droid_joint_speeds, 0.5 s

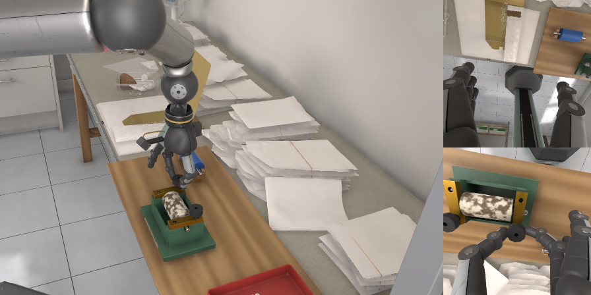R joints 106 38 -126 103 -63 7 53, 519 -238 114, -1 -1 -100, -16 99 -1, 23, tips 0 -22 144, 23 85 142, 0 19 146, -23 83 143. L joints 129 22 -123 98 -69 33 -109, 544 133 321, 0 0 -100, 0 -100 0, 126, tips 0 76 145, 23 -74 147, 0 -74 147, -23 -74 147. Torso joints 728. Base. Camera 175 -1005 726, 43 73 -53, 88 -48 6

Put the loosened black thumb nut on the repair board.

[0.02, 0.00, -0.02, 0.01, 0.02, 0.01, -2.10, 0.94, 0.000, 0.003, -0.001, 0.000, -0.007, 0.003, 0.000, -0.002, -0.002, 0.000, -0.005, 0.003, 0.00, 0.00, 0.00, 0.00, 0.00, 0.00, 0.00, 0.00, 0.000, 0.000, 0.000, 0.000, 0.000, 0.000, 0.000, 0.000, 0.000, 0.000, 0.000, 0.000, -0.002, 0.000, 0.000, 0.000]
